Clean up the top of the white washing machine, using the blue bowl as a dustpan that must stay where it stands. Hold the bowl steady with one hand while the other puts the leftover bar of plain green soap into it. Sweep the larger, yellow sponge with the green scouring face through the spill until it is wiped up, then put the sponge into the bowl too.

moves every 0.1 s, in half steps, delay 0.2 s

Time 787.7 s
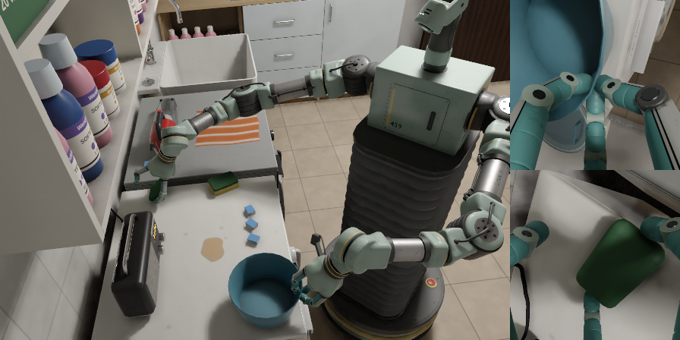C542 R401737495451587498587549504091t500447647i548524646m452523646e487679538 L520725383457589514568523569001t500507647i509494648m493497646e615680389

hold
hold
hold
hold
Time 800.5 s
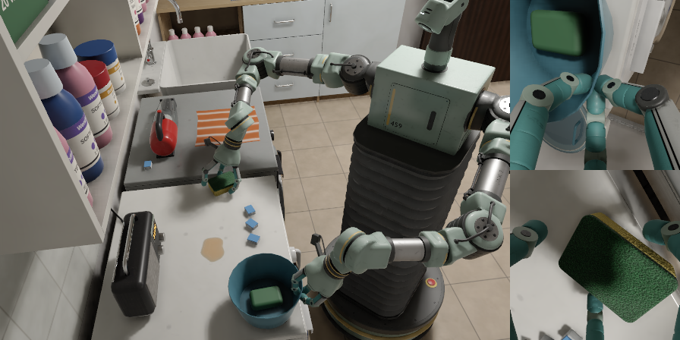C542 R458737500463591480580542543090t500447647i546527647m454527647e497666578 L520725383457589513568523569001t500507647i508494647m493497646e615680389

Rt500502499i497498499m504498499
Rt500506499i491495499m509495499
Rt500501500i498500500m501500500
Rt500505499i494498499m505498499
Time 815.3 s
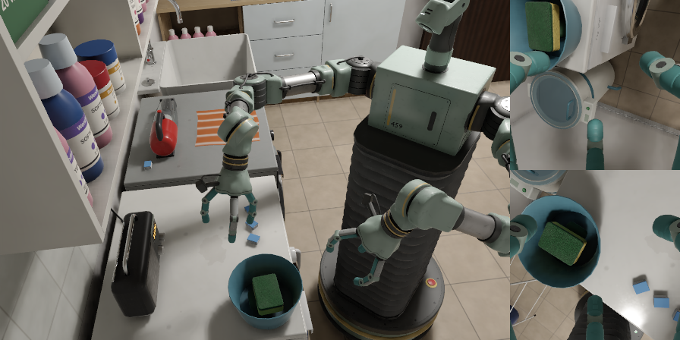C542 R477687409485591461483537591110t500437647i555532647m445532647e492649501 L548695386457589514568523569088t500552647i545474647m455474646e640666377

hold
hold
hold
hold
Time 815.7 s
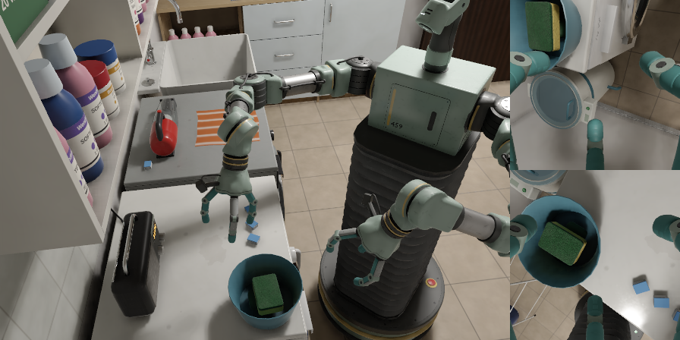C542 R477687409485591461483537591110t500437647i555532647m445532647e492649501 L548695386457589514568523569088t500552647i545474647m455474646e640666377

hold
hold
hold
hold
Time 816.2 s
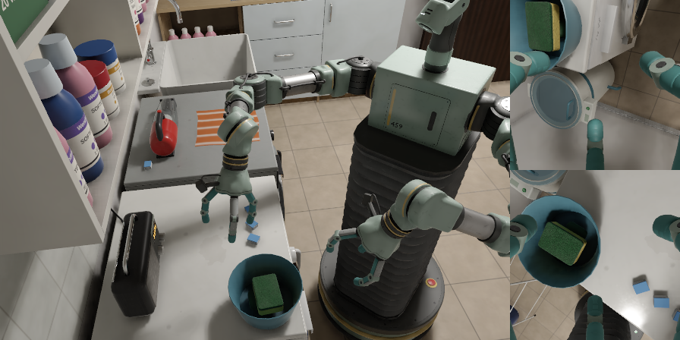C542 R477687409485591461483537591110t500437647i555532647m445532647e492649501 L548695386457589514568523569088t500552647i545474647m455474646e640667377

done
